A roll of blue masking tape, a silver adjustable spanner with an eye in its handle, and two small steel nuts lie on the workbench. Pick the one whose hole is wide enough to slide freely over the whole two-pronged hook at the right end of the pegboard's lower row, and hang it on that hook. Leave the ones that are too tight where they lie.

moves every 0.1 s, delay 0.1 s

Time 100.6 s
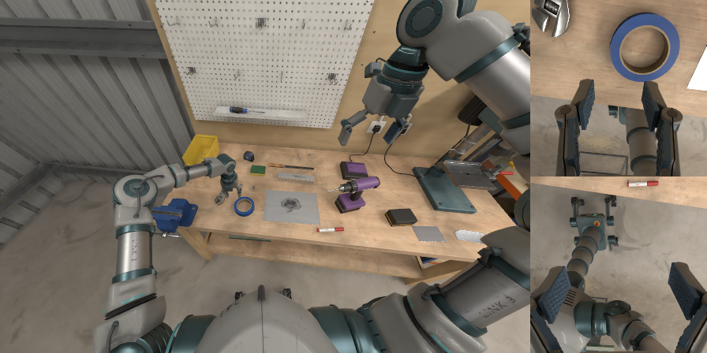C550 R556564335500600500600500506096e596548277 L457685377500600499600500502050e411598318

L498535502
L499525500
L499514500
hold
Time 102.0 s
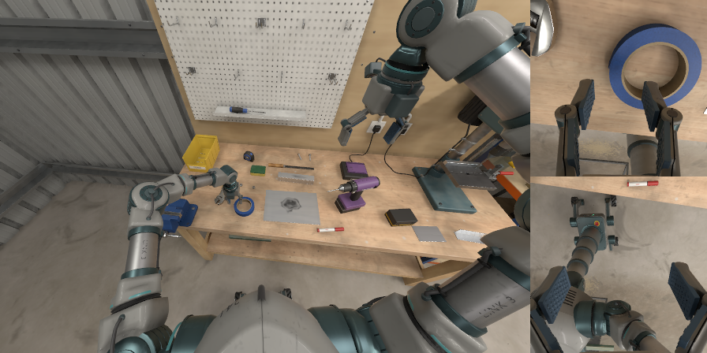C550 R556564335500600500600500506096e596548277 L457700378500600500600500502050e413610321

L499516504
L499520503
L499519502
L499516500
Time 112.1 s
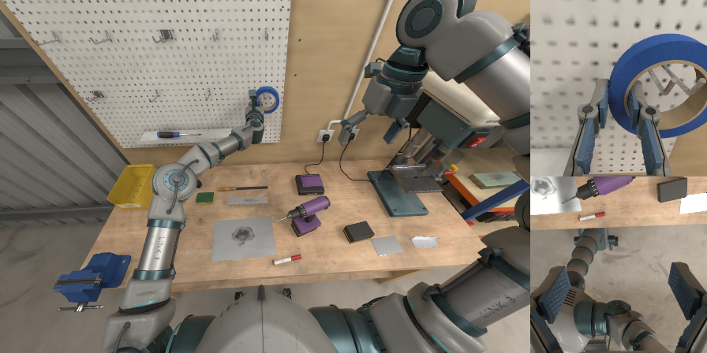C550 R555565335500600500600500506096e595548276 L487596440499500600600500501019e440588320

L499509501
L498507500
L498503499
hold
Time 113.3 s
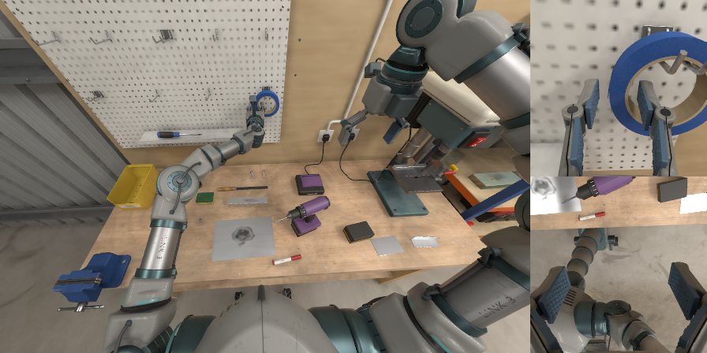C550 R555565335500600500600500506096e595548276 L487601440499500600600500501040e440591321

L498498462
L499500454500500500527
L499503450e478484491
L499505451500499500540e483485491
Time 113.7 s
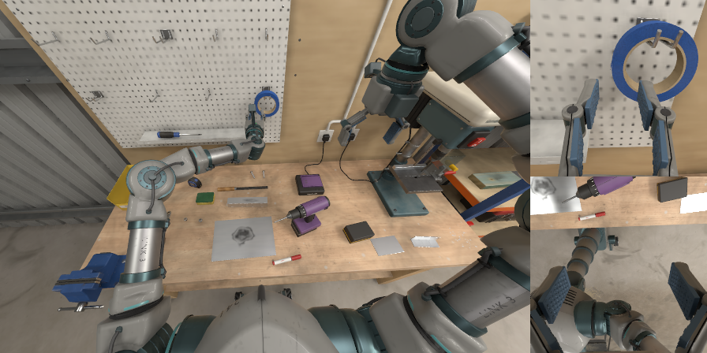C550 R555565335500600500600500506096e595548277 L487602423500500600600500500045e430583318

L499507453500499500540e486489492
L499507460500500500528e490493494
L499505471
L499502483
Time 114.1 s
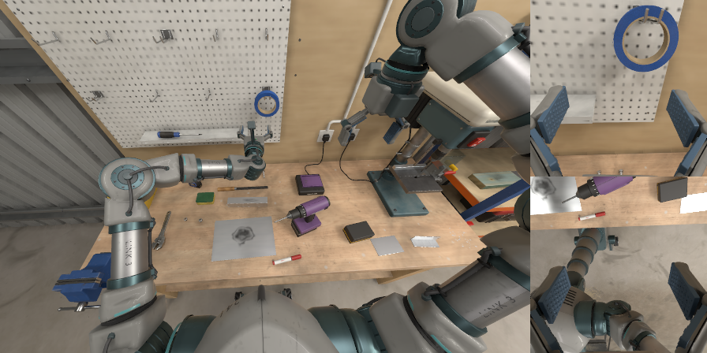C550 R556564335500600500600500506096e596548277 L487605405500499600600500500096e422577314

L499500492
hold
L499499499
hold
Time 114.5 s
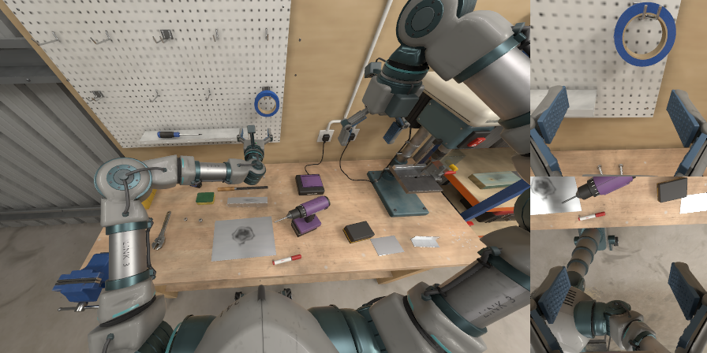C550 R556565335500600500600500506096e596548277 L487606402499500600600500501096e421577313

hold
hold
L499498498
hold
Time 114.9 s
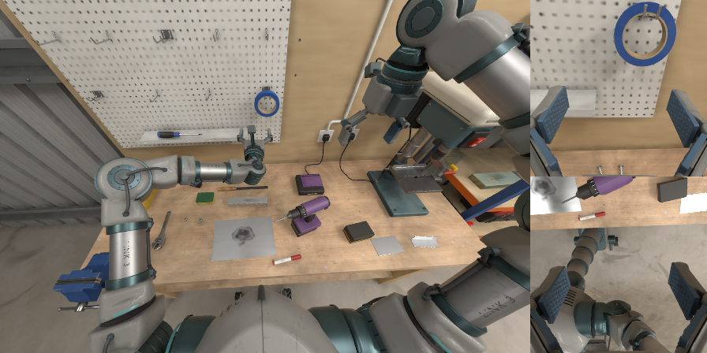C550 R556564335500600500600500506096e596548277 L487606402499500600600500501096e421577313

hold
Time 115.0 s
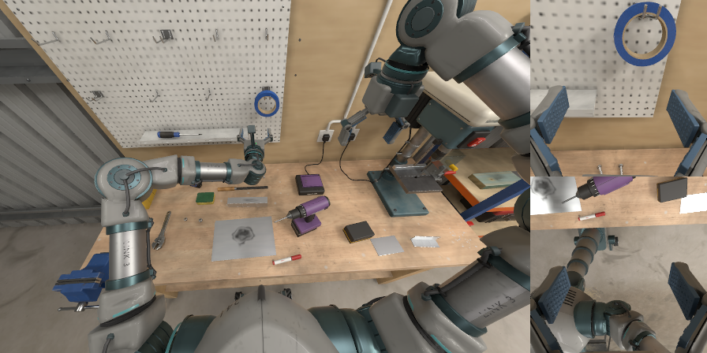C550 R556564335500600500600500506096e596548277 L487606402499500600600500501096e421577313

L499498499
hold
hold
hold
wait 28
done
